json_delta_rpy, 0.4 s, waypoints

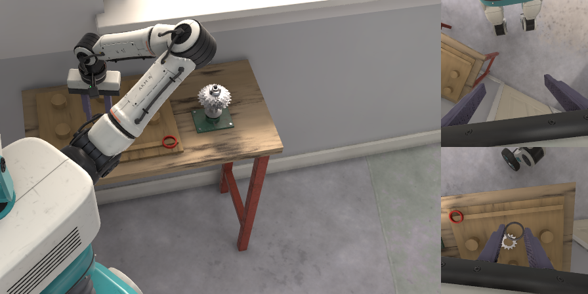R 265 -439 162, 1 1 -100, 79 62 1, 42. L 371 -37 394, 0 0 -100, 0 100 0, 128. Camera -546 211 1403, 32 -51 -80, -79 -61 7

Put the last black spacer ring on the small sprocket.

{"right": {"position": {"x": -71.0, "y": -131.5, "z": 21.5}, "rotation": {"roll": -0.4, "pitch": 0.4, "yaw": -18.0}, "grip": 0.22}, "left": {"position": {"x": 0.2, "y": -0.5, "z": 0.2}, "rotation": {"roll": 0.1, "pitch": -0.1, "yaw": 0.0}}}
